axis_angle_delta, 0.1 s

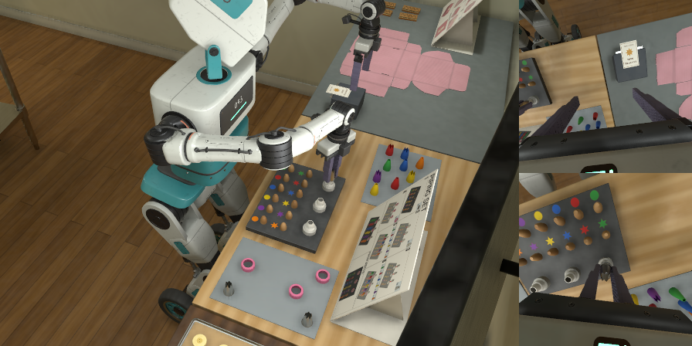R 432 103 77, 0 -1 -100, 38 92 -1, 26. L 390 459 233, 0 0 -100, 0 100 0, 128. Base. Camera 698 -1017 1223, -30 64 -71, 90 44 2

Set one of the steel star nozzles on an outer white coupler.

right position: 0.0 0.0 -1.0; rotation: 0.92 -0.38 -0.04 0.1; gripper: 0.0
left position: 0.0 0.0 0.0
base: 0.0 0.0 0.0
